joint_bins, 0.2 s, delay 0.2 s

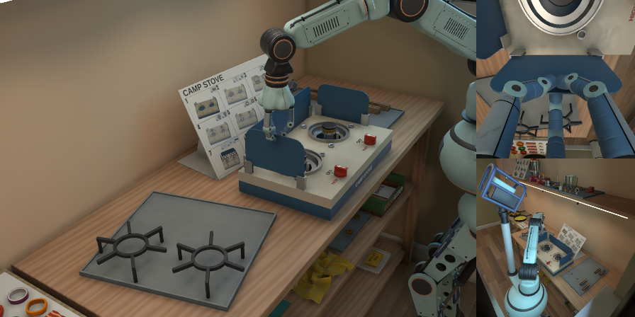R joints -50 48 58 -3 69 -99, 416 508 1034, 1 4 -100, -87 49 1, 0, tips 0 -6 146, 6 3 146, -9 5 146. Torso joints 309. Base. Camera -269 1634 1714, 51 -71 -49, -82 -57 -4

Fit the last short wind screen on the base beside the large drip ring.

128 130 131 128 124 128 13 128 128 128 128 128 128 128 128 128 128 128 128 128
